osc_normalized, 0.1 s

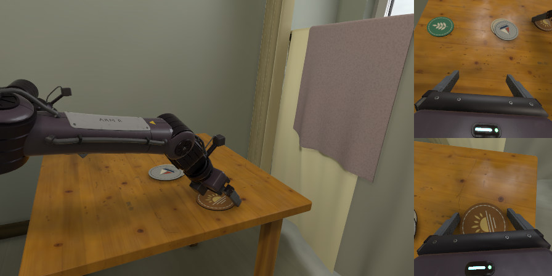R 807 -82 16, 63 22 -74, 33 -94 0, 110. L 473 202 90, 64 0 -77, 0 -100 0, 110. Camera 457 -642 384, 45 84 -30, 89 -45 6

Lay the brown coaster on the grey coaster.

[-0.003, 0.000, -0.002, 0.000, 0.000, 0.000, -1.00, 0.000, 0.000, 0.000, 0.000, 0.000, 0.000, -1.00]
